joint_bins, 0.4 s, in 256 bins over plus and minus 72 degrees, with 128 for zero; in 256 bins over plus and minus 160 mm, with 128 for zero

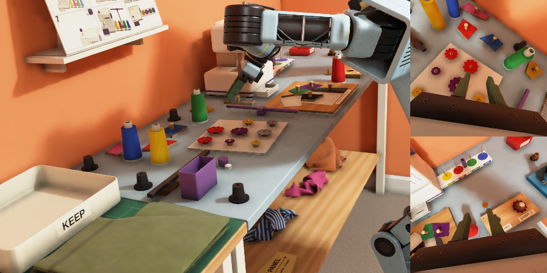R joints 107 68 -70 122 -121 75 55, 559 -327 178, 65 0 -76, 0 -100 0, 36. L joints 142 58 -120 127 -121 90 117, 496 357 117, 41 44 -80, 73 -68 0, 36. Torso joints 374. Base. Camera -597 1392 551, 72 -60 -35, -67 -74 -10

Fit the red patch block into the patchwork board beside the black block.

128 128 128 128 128 128 128 84 128 128 128 128 128 128 128 84 128 129 168 122
